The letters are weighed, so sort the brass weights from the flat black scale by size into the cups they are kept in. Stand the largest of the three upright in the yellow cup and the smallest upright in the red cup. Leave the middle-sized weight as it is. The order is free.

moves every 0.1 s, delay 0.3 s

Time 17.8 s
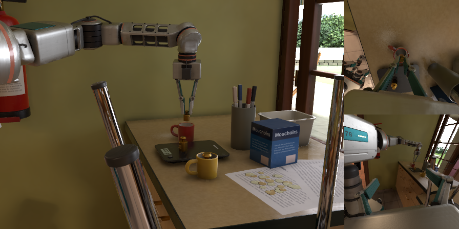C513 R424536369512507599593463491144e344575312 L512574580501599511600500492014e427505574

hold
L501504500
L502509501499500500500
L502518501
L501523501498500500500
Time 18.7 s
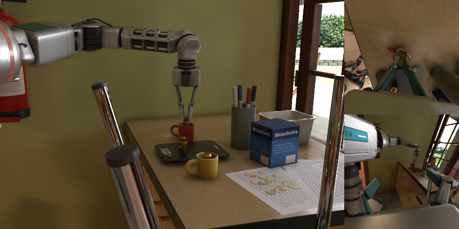C513 R424536369512507599593463491144e344575312 L512582581500600509600500492014e428508574

L500516500
L500513500499500500500
L500510500
L500507500
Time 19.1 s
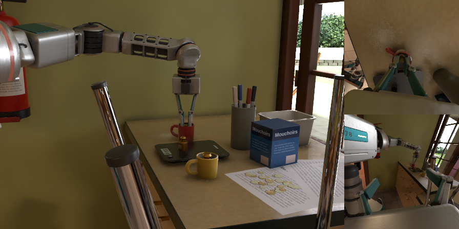C513 R424536369512507599593463491144e344575312 L512589581500600508600500492014e429511574

L500504500
hold
hold
hold
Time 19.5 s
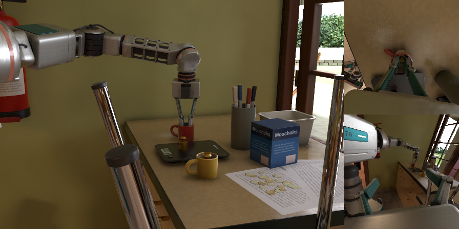C513 R424536369512507599593463491144e344575312 L512592581500600508600500492014e429512574

L500500500500500500510
L500500500500500500503
L500498500
L500494500499500501500
L500487499
L500478498500500500500
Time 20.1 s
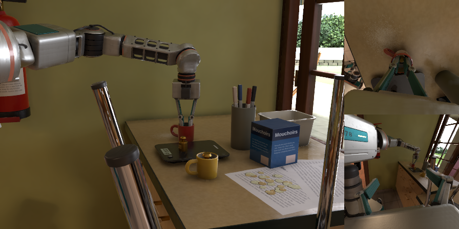C513 R424536369512507599593463491144e344575312 L512592581500600508600500492017e429512574

L500470498502500497500
L499463498504500493500
L496461498505501488500
L493461497506501484500
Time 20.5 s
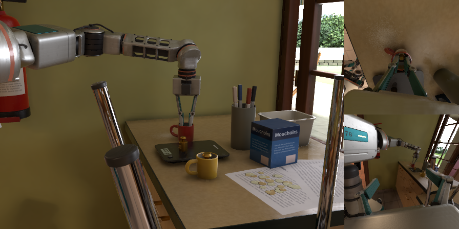C513 R424536369512507599593463491144e344575312 L513586580500600508600500492017e428510574

L488466496507501482540
L483472492507500482540
L479481489506500484540
L478490487505500486540
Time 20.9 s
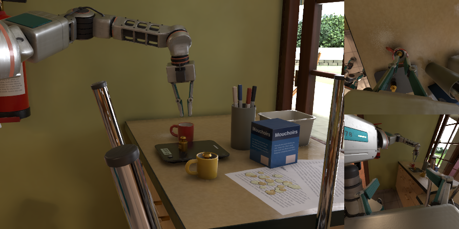C513 R424536369512507599593463491144e344575312 L511572579517597515598484490017e417494577

L479497487503501490535
L484501489502501494500
L490501493501500497500
L495501496500500499500
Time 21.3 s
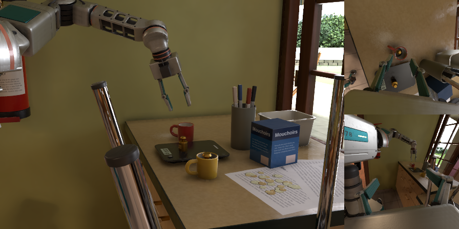C513 R424536369512507599593463491144e344575312 L504567575534591522594468488069e402484579

L498500499
hold
hold
hold
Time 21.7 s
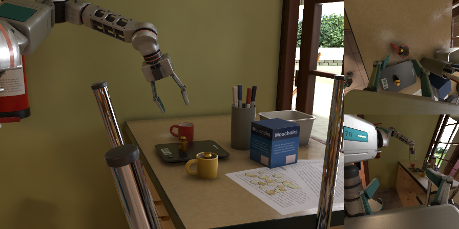C513 R424536369512507599593463491144e344575312 L501568573537590522593465488081e399483579

hold
hold
hold
hold
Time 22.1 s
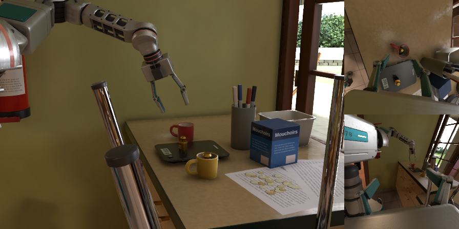C513 R424536369512507599593463491144e344575312 L501568573536590522593466488081e399483579

hold
hold
hold
hold
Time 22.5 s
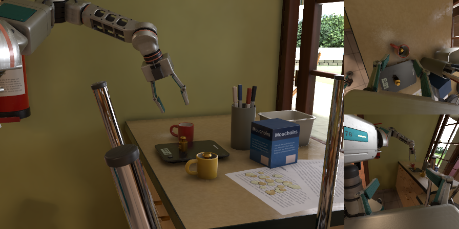C513 R424536369512507599593463491144e344575312 L501568573536590522593466488081e399483579

done
